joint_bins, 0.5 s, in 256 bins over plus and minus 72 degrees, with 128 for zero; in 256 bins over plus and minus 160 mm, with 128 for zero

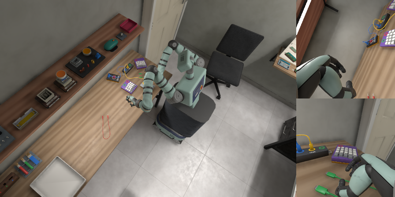R joints 136 20 -106 109 -147 104 -24, 524 70 37, 50 37 -78, 59 -80 0, 14, tips 14 21 90, 14 58 92, 5 36 62. L joints 145 30 87 123 -22 -139 -82, 394 513 241, 38 24 -89, -92 23 -33, 14, tips 14 -21 90, 14 -58 91, 5 -36 62. Torso joints 100. Base. Camera 35 1025 1533, 18 -44 -88, -82 -56 12

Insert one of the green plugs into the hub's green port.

125 127 127 123 127 125 127 34 128 130 127 128 126 127 128 128 128 128 128 128 128 128 128 128 45 128 128 128 128 128 128 128 128 128 128 128 128 128
